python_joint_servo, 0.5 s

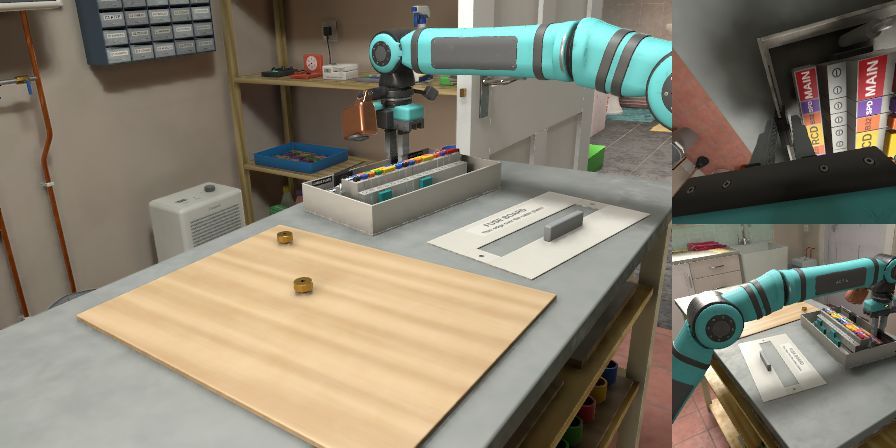R joints 2 36 55 0 89 -84, 997 -25 45, 0 0 -100, -99 13 0, 21. Base. Camera 236 954 377, 65 -67 -35, -73 -68 -6
arm.servo_j([0.027, 0.621, 0.963, 0.003, 1.552, -1.470])
arm.gripper.move(0.021)
base.move(0.000, 0.000, 0.000)

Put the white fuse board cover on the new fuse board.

arm.servo_j([0.027, 0.622, 0.919, 0.004, 1.596, -1.469])
